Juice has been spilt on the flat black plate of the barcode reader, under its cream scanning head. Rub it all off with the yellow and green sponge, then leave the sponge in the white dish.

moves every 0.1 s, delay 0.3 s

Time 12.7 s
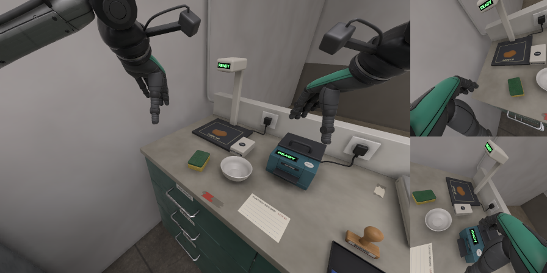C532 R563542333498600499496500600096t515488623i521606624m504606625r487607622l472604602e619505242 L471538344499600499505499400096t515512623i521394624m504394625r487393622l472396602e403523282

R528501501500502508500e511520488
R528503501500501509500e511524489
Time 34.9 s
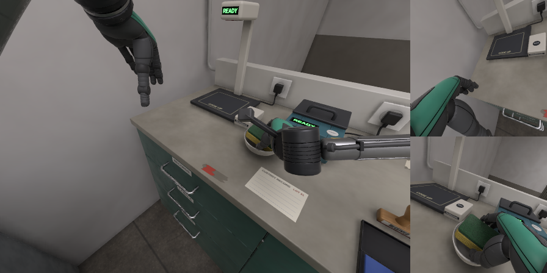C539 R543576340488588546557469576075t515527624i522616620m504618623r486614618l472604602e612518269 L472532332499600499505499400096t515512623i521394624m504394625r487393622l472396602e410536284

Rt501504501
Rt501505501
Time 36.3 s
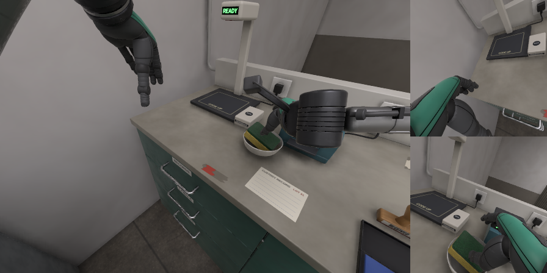C539 R543557339488588546557468576078t515526624i522617619m504620623r487618617l471605602e613513264 L472532332499600499505499400096t515512623i521394624m504394625r487393622l472396602e410536284

hold
R500499501
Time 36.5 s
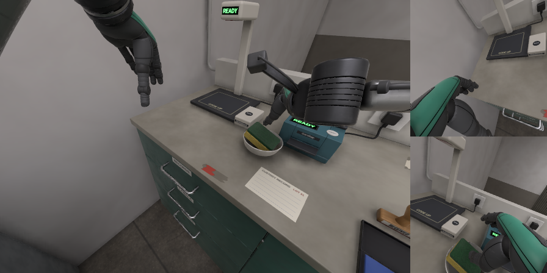C539 R544550339488588545557469576079t515525624i522617619m504620623r487618617l471606602e613511263 L472532332499600499505499400096t515512623i521394624m504394625r487393622l472396602e410536284

hold
hold
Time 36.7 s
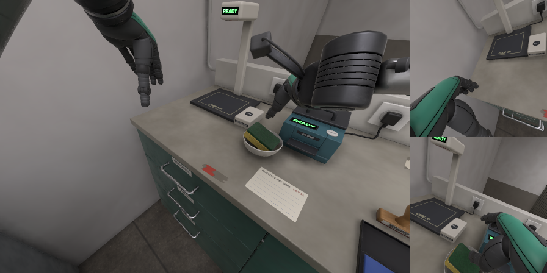C539 R543547339488588545557468576079t515525624i522617619m504620623r487618617l471606601e613510263 L472532332499600499505499400096t515512623i521394624m504394625r487393622l472396602e410536284

hold
hold
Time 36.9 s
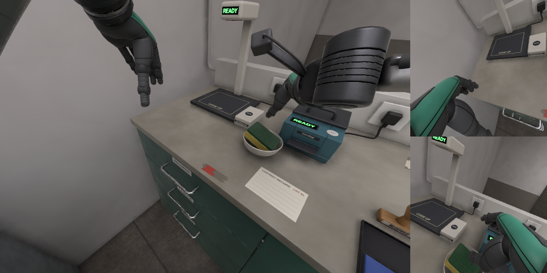C539 R543547339488588545557468576079t515525624i522617619m504620623r487618617l471606601e613510263 L472532332499600499505499400096t515512623i521394624m504394625r487393622l472396602e410536284

hold
hold
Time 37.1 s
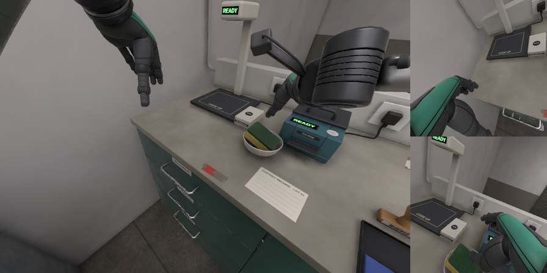C539 R543547339488588546557468576079t515525624i522617619m504620623r487618617l471606601e613510263 L472532332499600499505499400096t515512623i521394624m504394625r487393622l472396602e410536284

hold
hold
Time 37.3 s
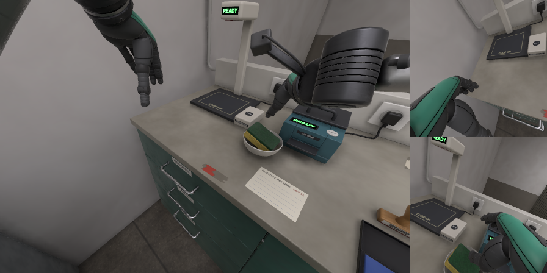C539 R543547339488588546557468576079t515525624i522617619m504620623r487618617l471606601e613510263 L472532332499600499505499400096t515512623i521394624m504394625r487393622l472396602e410536284

hold
hold
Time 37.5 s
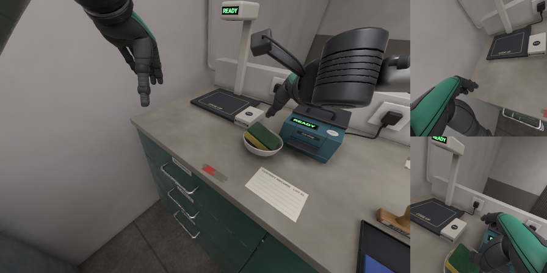C539 R543547339488588546557468576079t515525624i522617619m504620623r487618617l471606601e613510263 L472532332499600499505499400096t515512623i521394624m504394625r487393622l472396602e410536284

hold
hold
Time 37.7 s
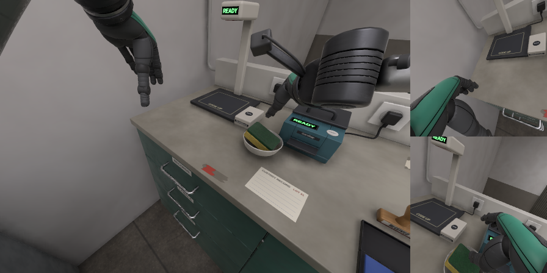C539 R543547339488588546557468576079t515525624i522617619m504620623r487618617l471606601e613510263 L472532332499600499505499400096t515512623i521394624m504394625r487393622l472396602e410536284

hold
hold
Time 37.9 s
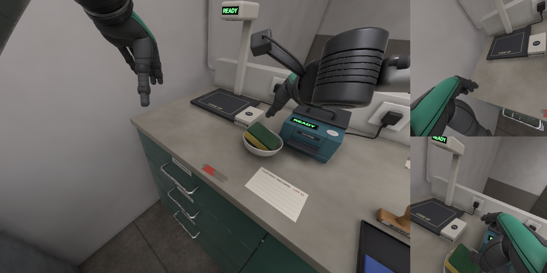C539 R543547339488588546557468576078t515525624i522617619m504620623r487618617l471606601e613510263 L472532332499600499505499400096t515512623i521394624m504394625r487393622l472396602e410536284

hold
hold
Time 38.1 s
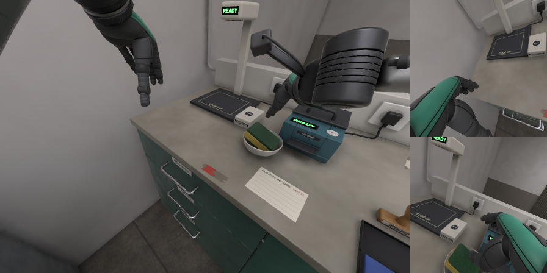C539 R543547339488588546557468576078t515525624i522617619m504620623r487618617l471606601e613510263 L472532332499600499505499400096t515512623i521394624m504394625r487393622l472396602e410536284

done
